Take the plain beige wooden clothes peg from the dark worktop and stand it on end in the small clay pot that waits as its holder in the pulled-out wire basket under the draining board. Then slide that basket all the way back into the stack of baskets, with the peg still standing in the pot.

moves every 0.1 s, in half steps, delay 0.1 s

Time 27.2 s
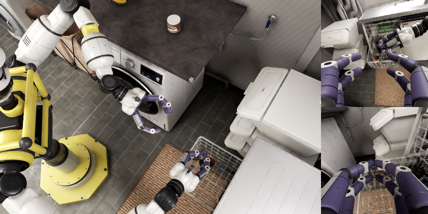C561 R530847350556546569574509434000t529488734i529511734m471515735r471484735e390842227 L478808392578550461447518417103t529565734i529436734m471436734r471564734e370723526

R539564508490510493500 Lt500503499r500505500
R536556507492508493500 Lt500502499
R528548504493508496500
R520534502497506497500 Lt500501500
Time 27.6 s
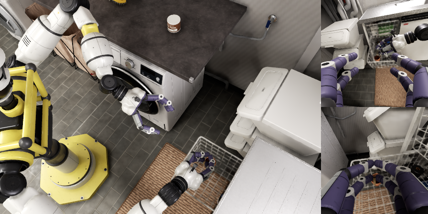C561 R538860351561548563571501429000t529488734i529511734m471515735r471484735e392846233 L478808392578550462447519417119t529572734i529428735m471428735r471573735e370722525

R511520504e501502504
R504510501e500498500
hold
hold
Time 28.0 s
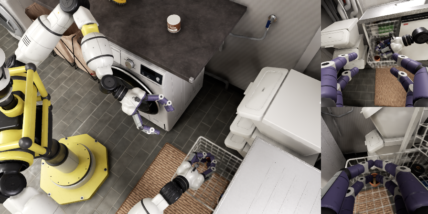C561 R540864351563548561570500428000t529488734i529511734m471515735r471484735e392847234 L478807392578550461447519417119t529573734i529428735m471428735r471573735e370722525

hold
R510506507
R521516515498500499500
R528526523
